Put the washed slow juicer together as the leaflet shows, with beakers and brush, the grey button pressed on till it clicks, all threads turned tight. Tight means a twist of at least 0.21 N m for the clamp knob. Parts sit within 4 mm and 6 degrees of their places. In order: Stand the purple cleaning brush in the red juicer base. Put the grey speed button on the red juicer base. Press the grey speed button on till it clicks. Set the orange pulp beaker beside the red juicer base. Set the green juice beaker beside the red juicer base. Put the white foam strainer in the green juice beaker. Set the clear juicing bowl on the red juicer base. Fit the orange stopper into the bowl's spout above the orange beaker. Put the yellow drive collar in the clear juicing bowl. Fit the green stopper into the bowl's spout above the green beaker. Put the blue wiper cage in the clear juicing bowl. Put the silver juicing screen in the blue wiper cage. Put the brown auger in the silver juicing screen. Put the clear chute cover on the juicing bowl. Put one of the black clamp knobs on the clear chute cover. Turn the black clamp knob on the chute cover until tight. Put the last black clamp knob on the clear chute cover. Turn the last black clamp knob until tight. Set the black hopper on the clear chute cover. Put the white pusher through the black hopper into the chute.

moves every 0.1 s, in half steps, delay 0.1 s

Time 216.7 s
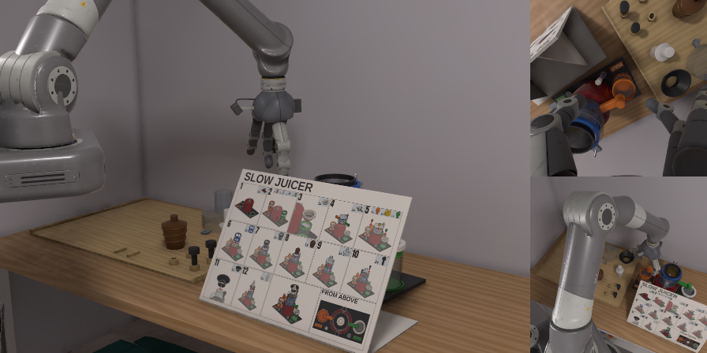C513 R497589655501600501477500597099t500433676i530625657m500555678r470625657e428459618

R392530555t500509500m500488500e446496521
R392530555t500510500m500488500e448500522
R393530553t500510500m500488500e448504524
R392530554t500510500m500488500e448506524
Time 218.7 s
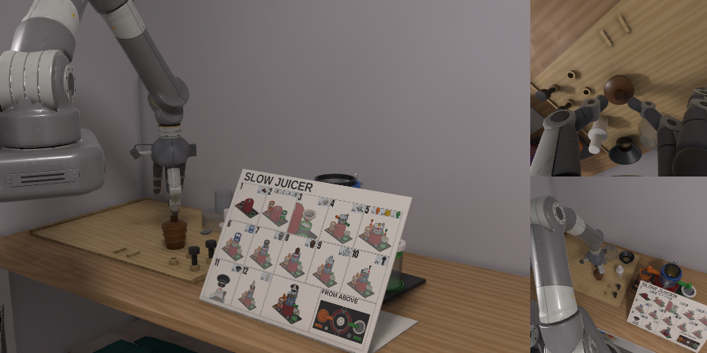C513 R438618685500600500477500597035t500469676i530620661m500528678r470622659e400471637

Ri500505496
hold
R500506500r500505496
R500516500r500505496
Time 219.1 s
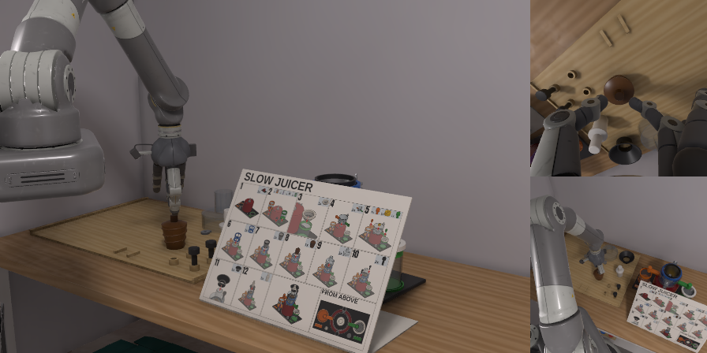C513 R438619685500600500477500597035t500469676i530624657m500528678r470621660e400472637

R500526500
R500530502r500501499
R500526500
R500516500
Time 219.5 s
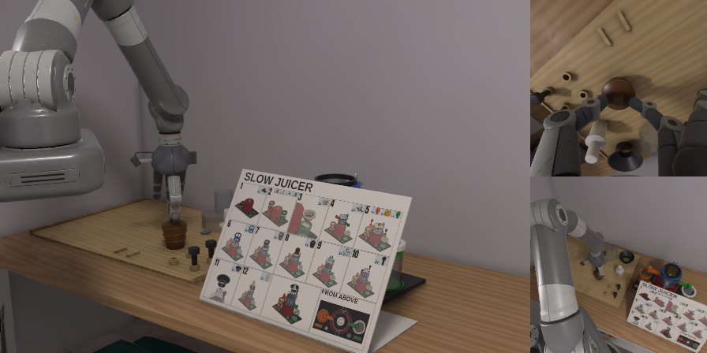C513 R438625685500600500477500597035t500469676i530625657m500528678r470624658e402476640

R500506500
hold
hold
Rt500504500m500496500r500501499
Rt500512500m500488500
